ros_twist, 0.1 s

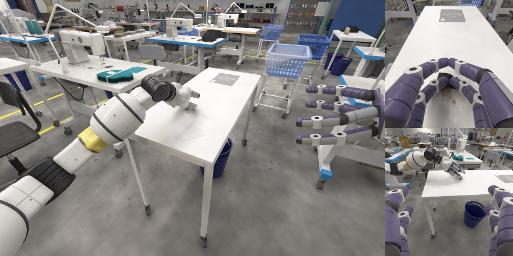R 695 -317 974, 44 85 -30, 89 -45 4, 202, tips 29 -117 235, 29 116 235, -29 116 235, -29 -116 235. L 1059 112 810, 78 -33 -53, -39 -92 0, 0, tips 29 8 235, 29 -10 236, -29 -11 236, -29 14 235. Camera 172 9 1264, 80 8 -59, 10 -99 0

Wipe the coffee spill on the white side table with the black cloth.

right_twist: {linear: {x: 0.000, y: -0.004, z: 0.000}, angular: {x: 0.00, y: 0.00, z: 0.00}}
right_gripper: {position: 0.202}
right_thumb: {thumb_x: 0.000, thumb_y: 0.000, thumb_z: 0.000}
right_index: {index_x: 0.000, index_y: 0.000, index_z: 0.000}
right_middle: {middle_x: 0.000, middle_y: 0.000, middle_z: 0.000}
right_ring: {ring_x: 0.000, ring_y: 0.000, ring_z: 0.000}
left_twist: {linear: {x: -0.059, y: -0.026, z: 0.000}, angular: {x: 0.00, y: 0.00, z: 0.00}}
left_gripper: {position: 0.000}
left_thumb: {thumb_x: 0.000, thumb_y: 0.000, thumb_z: 0.000}
left_index: {index_x: 0.000, index_y: 0.000, index_z: 0.000}
left_middle: {middle_x: 0.000, middle_y: 0.000, middle_z: 0.000}
left_ring: {ring_x: 0.000, ring_y: 0.000, ring_z: 0.000}
